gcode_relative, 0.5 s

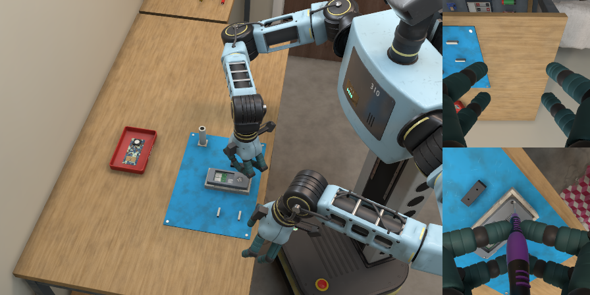R 412 -22 77, 1 4 -100, -31 95 4, 3, tips 18 -10 107, 19 9 108, -19 5 109, -19 -5 109. L 479 233 178, 31 -17 -94, 49 87 0, 58, tips 19 37 131, 19 -36 131, -19 -37 131, -19 36 131. Base. Camera 707 680 1135, -19 -59 -79, -95 31 0

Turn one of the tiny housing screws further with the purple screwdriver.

T1 G91 G1 X-12.4 Y9.1 Z0.0 A0.3 B0.1 C47.1 S0.0
T2 G91 G1 X0.0 Y0.0 Z0.0 A0.0 B0.0 C0.0 S58.0
